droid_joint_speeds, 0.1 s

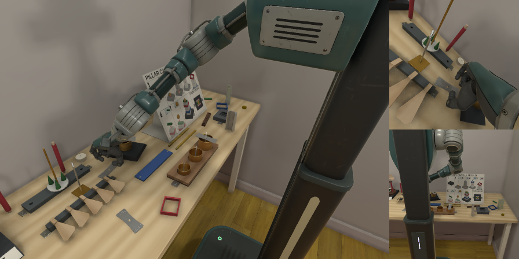R joints 52 6 -106 74 13 -59 93, 484 129 26, 0 0 -100, 99 17 0, 20, tips 17 23 107, 17 71 108, 7 43 74, -10 41 66, -21 39 59. Torso joints 784. Base. Camera 0 478 530, 38 -75 -55, -87 -48 5

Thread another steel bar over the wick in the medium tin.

[-0.14, -0.09, -0.01, -0.33, -0.10, 0.21, 0.00, 0.80, 0.000, 0.000, 0.000, 0.000, 0.000, 0.000, 0.000, 0.000, 0.000, 0.000, 0.000, 0.000, 0.000, 0.000, 0.000, -0.001, 0.000, 0.000, 0.00]
